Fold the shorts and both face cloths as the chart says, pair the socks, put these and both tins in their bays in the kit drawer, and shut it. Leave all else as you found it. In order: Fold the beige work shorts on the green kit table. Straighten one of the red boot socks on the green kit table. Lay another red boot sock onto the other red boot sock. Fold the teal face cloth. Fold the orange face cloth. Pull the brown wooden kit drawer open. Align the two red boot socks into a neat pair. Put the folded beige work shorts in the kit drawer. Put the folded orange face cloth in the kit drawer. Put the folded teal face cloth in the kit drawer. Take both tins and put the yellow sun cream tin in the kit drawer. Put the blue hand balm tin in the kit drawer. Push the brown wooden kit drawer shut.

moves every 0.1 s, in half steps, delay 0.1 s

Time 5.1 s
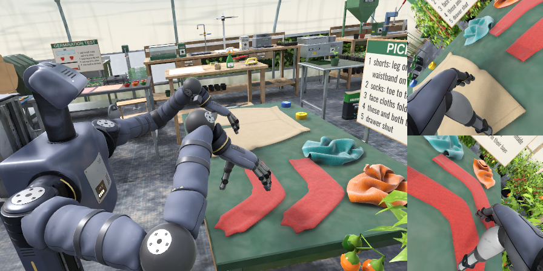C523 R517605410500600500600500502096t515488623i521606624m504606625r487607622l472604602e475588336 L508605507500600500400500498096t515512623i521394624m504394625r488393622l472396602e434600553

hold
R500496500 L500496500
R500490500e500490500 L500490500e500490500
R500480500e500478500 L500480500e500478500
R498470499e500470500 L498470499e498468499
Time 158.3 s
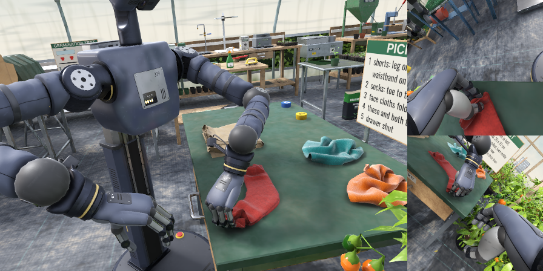C523 R462595352513599505594486532048t515516624i521579626m504578625r487579622l472581609e361532364 L501621394512599511572484567005t515468625i521448626m504449626r487450622l473449609e538566478

Lt502478493i498511496m500505497
Lt504464485i497518492m501509495
Lt506456478i497523488m501512493
hold
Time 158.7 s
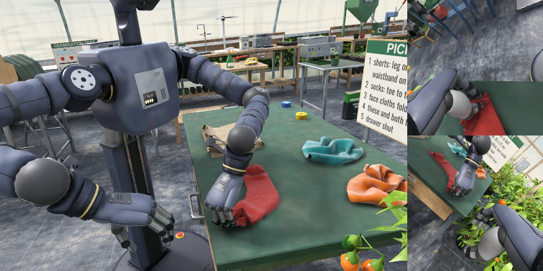C523 R462595352513599505594486532048t515516624i521579626m504578625r487579622l472581609e361532364 L501621394513598511572483567003t515467625i521450625m504449626r487453621l473451609e538566478

Lm500513493
hold
hold
hold
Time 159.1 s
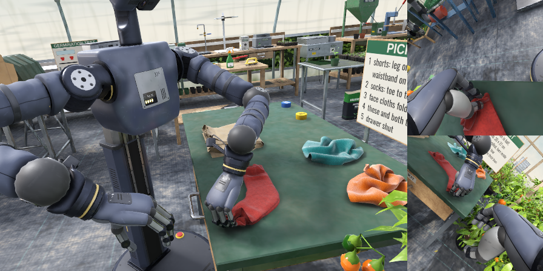C523 R462595352513599505594486532048t515516624i521579626m504578625r487579622l472581609e361532364 L501621394513599511572483567002t515466625i522449626m504449626r487453621l473451609e538566478

hold
L503488504497500505500
L504476504494500508500
L506474505491500509500
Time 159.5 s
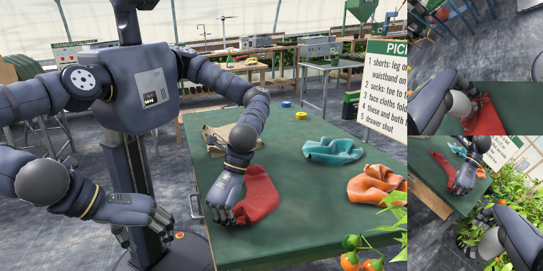C523 R462595352513599505594486532048t515516624i521579626m504578625r487579622l472581609e361532364 L501619394511599510572485567002t515466625i522449626m503449626r487453621l473451609e539566478

L508478506490500511500
L507484508490500511500
L508486506490500511500
L506490505490500511500
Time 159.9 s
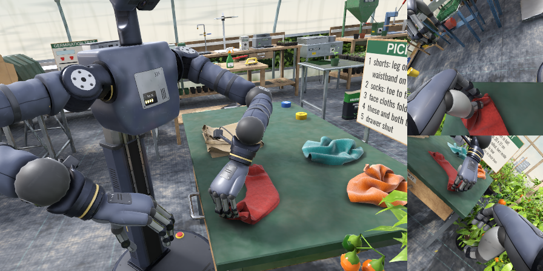C523 R462595352513599505594486532048t515516624i521579626m504578625r487579622l472581609e361532364 L502615395503600503573496568001t515465625i522449626m503449626r487453621l473451609e541567484

L508492506491500509500e511504523
hold
L501498503499500502500
hold
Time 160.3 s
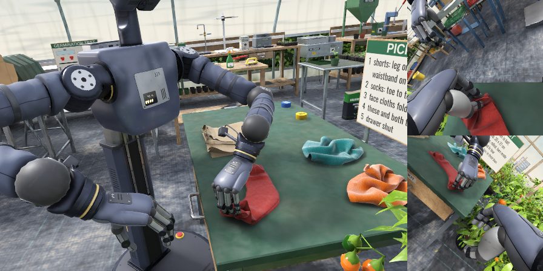C523 R462595352513599505594486532048t515516624i521579626m504578625r487579622l472581609e361532364 L503613396498600498573503568001t515465625i522449626m503449626r487453621l473451609e543568488

hold
L503498504496500503500
L508496506494500508500
L513492511489500513500
L515490514486500515500
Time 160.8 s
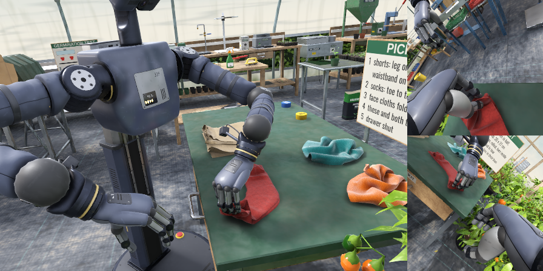C523 R462595352513599505594486532048t515516624i521579626m504578625r487579622l472581609e361532364 L504613397495600495573507568001t515465625i522448626m503449626r487453621l473451609e544569490

L516492517484500519500
L516496517481500520500
L519500516481500520500
L519502516483500521500
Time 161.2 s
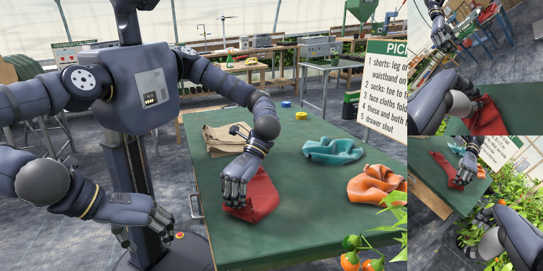C523 R462595352513599505594486532048t515516624i521579626m504578625r487579622l472581609e361532364 L506611400482597483571525566001t515465625i522448626m503449626r487453621l473451609e544575500

L519504516483500521500
L518506518481500520500
L518506518482500518500
L516508517484500519500
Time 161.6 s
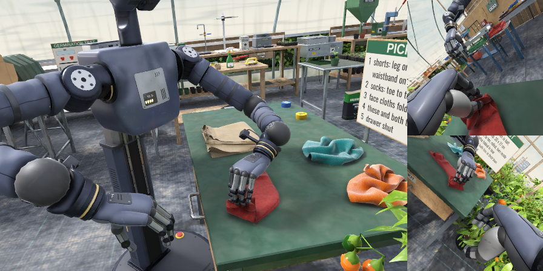C523 R462595352513599505594486532048t515516624i521579626m504578625r487579622l472581609e361532364 L510612403468590470566544561001t515464625i522448626m503449626r487453621l473451609e541582508

L517512515483500521500
L517518515481500520500
L517520515482500518500
L513522513485500517500
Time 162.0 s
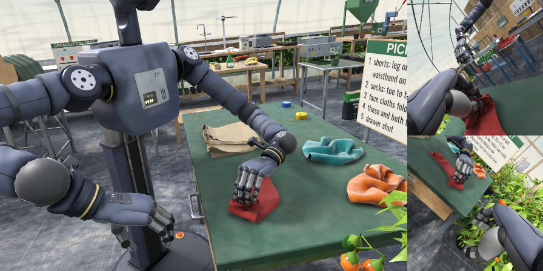C523 R462595352513599505594486532048t515516624i521579626m504578625r487579622l472581609e361532364 L513614406455579458558561554001t516464625i522448626m503449626r487453621l473451609e536590513

L511518510488500514500
L507514508493500510500
L504508504
hold
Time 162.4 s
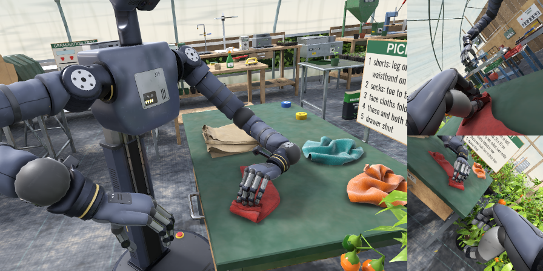C523 R462595352513599505594486532048t515516624i521579626m504578625r487579622l472581609e361532364 L516617408448570451551572548001t516464625i522447626m503449626r487453621l473451609e532594515

hold
hold
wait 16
L498502499507500490500e516486504
L497502496516500481500
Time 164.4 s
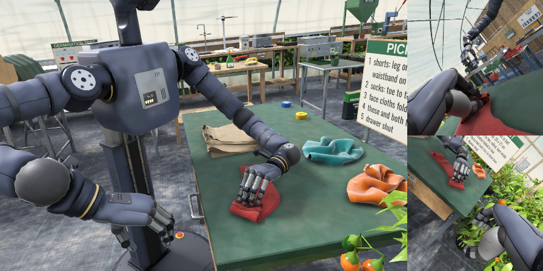C523 R462595352513599505594486532048t515516624i521579626m504578625r487579622l472581609e361532364 L516618408447570451551572548001t516464624i522447626m503449626r487453621l473451609e531595515

L497502496520500479500
L497502496520500479500
L497502496520498479500
L497500496520498479500
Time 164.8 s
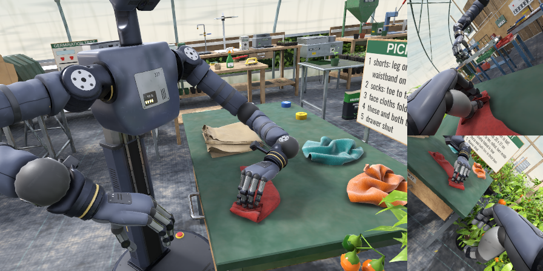C523 R462595352513599505594486532048t515516624i521579626m504578625r487579622l472581609e361532364 L515619408459583462561556556001t516464625i522448626m503449626r487453621l473451609e537589514

L496500498520500479500
L496502498520500479500
L496502496520500479500e521462475
L494500495519500480500
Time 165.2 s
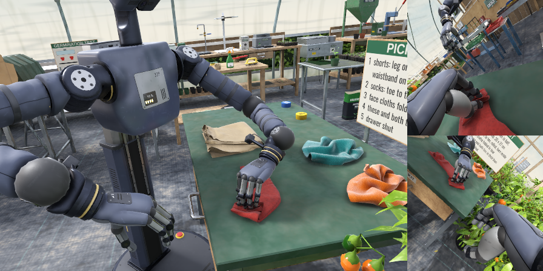C523 R462595352513599505594486532048t515516624i521579626m504578625r487579622l472581609e361532364 L515619408474593475568536564001t516464625i522448626m503449626r487453621l473451609e542582511

L497502496513500488500
hold
hold
hold
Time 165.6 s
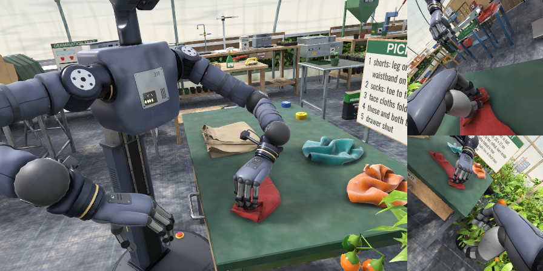C523 R462595352513599505594486532048t515516624i521579626m504578625r487579622l472581609e361532364 L515619407483597484571524567001t516464625i522448626m503449626r487453621l473451609e545577508

hold
L501502503501500498500t504464482i497522489m502510494r500498501l499498500
L501502503504500496500t502482492i499503498m501498498r499488502l498492501
L503504504504500496500t500505499i499488500m500485500r499477502l499481501
L503504504504502496500t499514500i499483500m499483500r499478500l500479500
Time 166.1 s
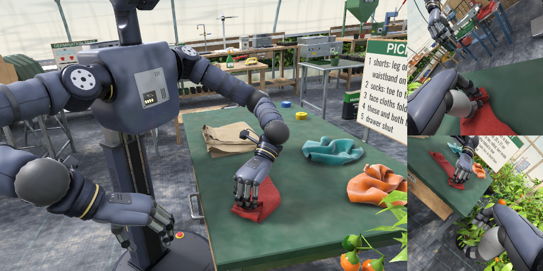C523 R462595352513599505594486532048t515516624i521579626m504578625r487579622l472581609e361532364 L515619408485598485571521567002t516463624i522445627m504446626r487447622l471446610e545576507

L504502502504502496500t499518501i499481499m500484499r501486499l501486499
L504500502505500494500t499512501i500486498m500487499l501493499
L504500502505500494500i500491498m500494500l501497500
L503502504504500496500t500503500m500500501
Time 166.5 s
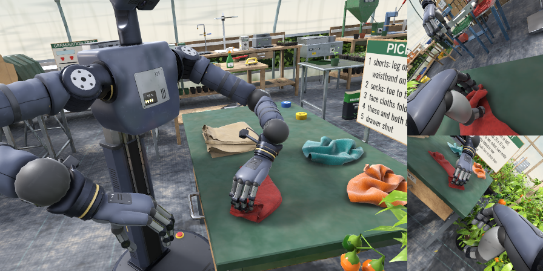C523 R462595352513599505594486532048t515516624i521579626m504578625r487579622l472581609e361532364 L516619408489599489572516567037t515478624i521426625m504426625r487428622l472428609e546575506

L503500504504500496500i500499500l500499500
L504500504504500496500i500504501
L504500504504500496500i500505501m500501500
L504500504505500494500t501500500i500505501
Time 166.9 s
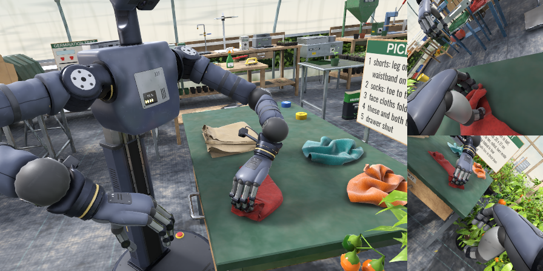C523 R462595352513599505594486532048t515516624i521579626m504578625r487579622l472581609e361532364 L517620409492599492573511568038t515479624i521425625m504428626r487428622l473426609e547573505

L504498504505500494500
L504500504504500496500t500499500i500503500
hold
Lt500499500
